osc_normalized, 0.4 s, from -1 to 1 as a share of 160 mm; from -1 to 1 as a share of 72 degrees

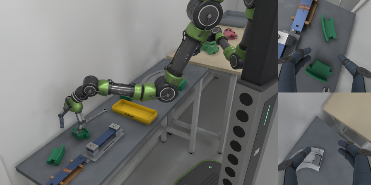R 580 -326 124, 59 13 -80, -35 -85 -40, 70, tips 0 -44 146, 12 43 146, -12 43 146. L 403 737 98, -10 37 -92, 87 48 10, 70, tips 0 44 146, 12 -43 147, -12 -43 147. Base. Camera -567 1112 880, 66 -55 -52, -65 -76 -3

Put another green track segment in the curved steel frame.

[-0.001, 0.003, 0.001, 0.000, 0.000, 0.000, -0.11, 0.000, 0.000, 0.000, 0.000, 0.000, 0.000, 0.000, 0.000, 0.000, -0.155, 0.467, -0.157, -0.051, 0.082, 0.165, -0.11, 0.000, 0.000, 0.000, 0.000, 0.000, 0.000, 0.000, 0.000, 0.000, 0.000, 0.000, 0.000]
